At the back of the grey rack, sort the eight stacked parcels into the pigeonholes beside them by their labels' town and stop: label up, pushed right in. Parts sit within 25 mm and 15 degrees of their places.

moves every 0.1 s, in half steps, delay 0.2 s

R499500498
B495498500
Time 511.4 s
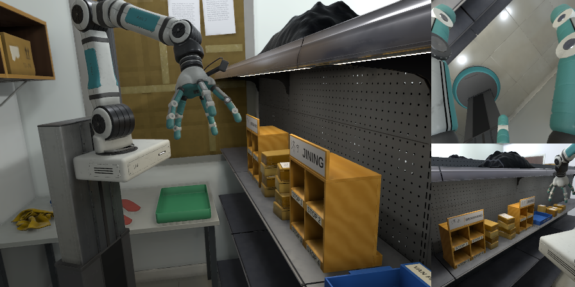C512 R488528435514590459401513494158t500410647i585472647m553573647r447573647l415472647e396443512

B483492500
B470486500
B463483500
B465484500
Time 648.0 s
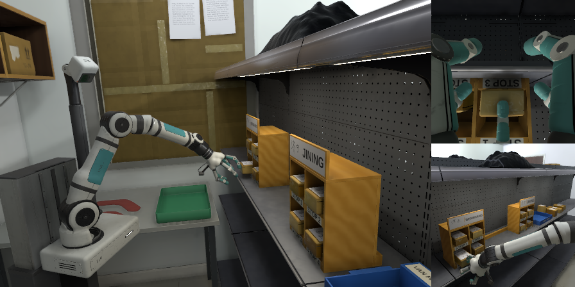C512 R513618606569572509550444566090t500447647i550483646m532543647r469542646l450483647e400539534

R521496501
R510496500r499501500
hold
hold
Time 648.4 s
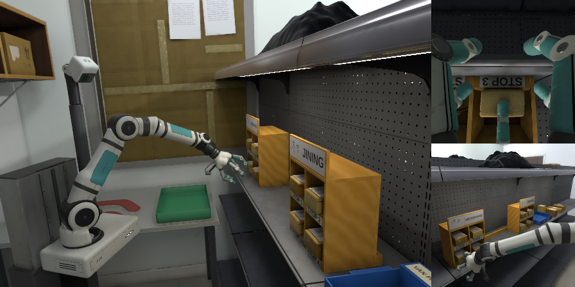C512 R520618607569572509550444566090t500447647i550483646m532543647r470542647l450483647e404541536

hold
R493496498
R487494497
R476488496
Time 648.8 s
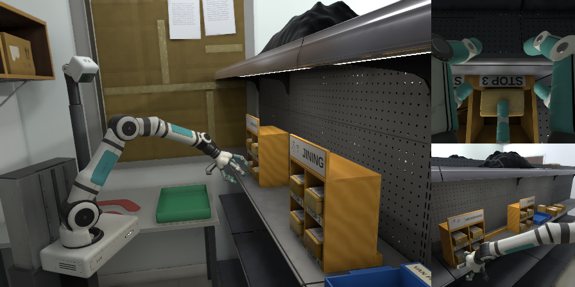C512 R519617606569572509550444566091t500447647i550483646m532543647r469543647l450483647e404541536

R468478495t500498500i502500500m501501499r499501500l498500500
R458462493t500495500i505499500m503504499r497504500l495499500
R451448491t500491500i509497500m505507500r495507500l492498500
R447438492t500490500i510497500m506509500r494509500l490497500
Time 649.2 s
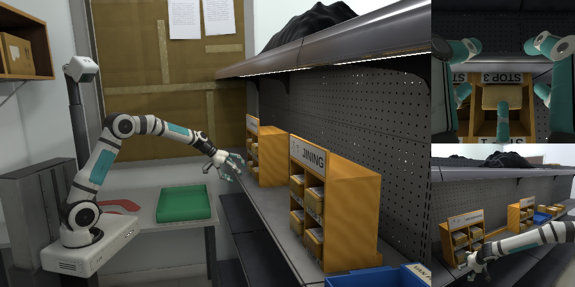C512 R513613606569572509550444566094t500445647i551483646m532544646r468544647l448483647e399538533

R447436492t500489500i511496500m506509500r493509500l489496500
R452440492t500489500i511496500m506509500r493509500l489496500
R461450493t500489500i511496500m507509500r493509500l489496500
R473464496t500490500i510497500m506509500r494509500l490497500
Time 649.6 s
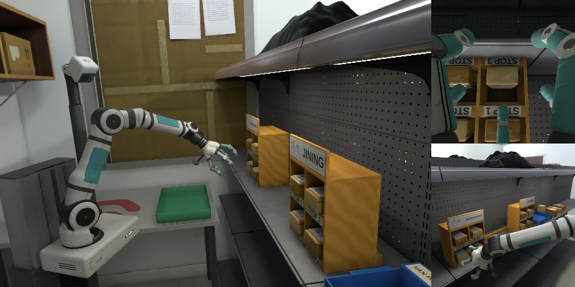C512 R503600604569572509550444566119t500432647i564479647m539554647r460555647l436479647e390532527

R482478497
R490488498
hold
hold
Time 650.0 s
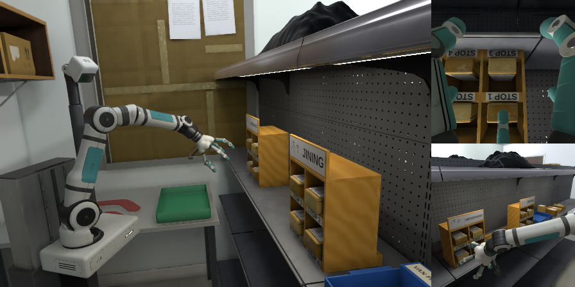C512 R498595604569572509550444566140t500422647i573476647m545563647r454563647l426476647e387530525

hold
hold
hold
hold
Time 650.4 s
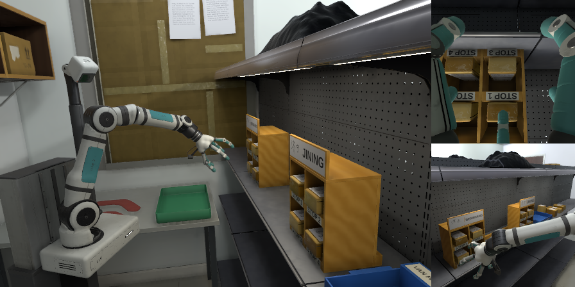C512 R498595604569572509550444566140t500422647i574476647m545563647r454563647l426476647e387530525

hold
hold
hold
hold
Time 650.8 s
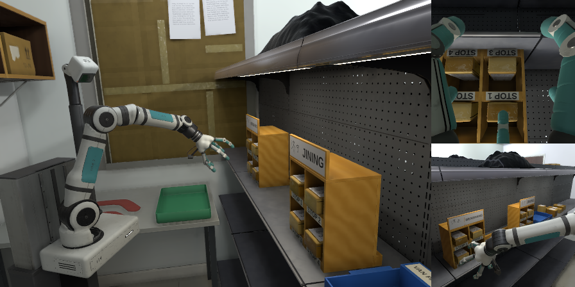C512 R498595604569572509550444566140t500422647i574476647m545563647r454563647l426476647e387530525

done
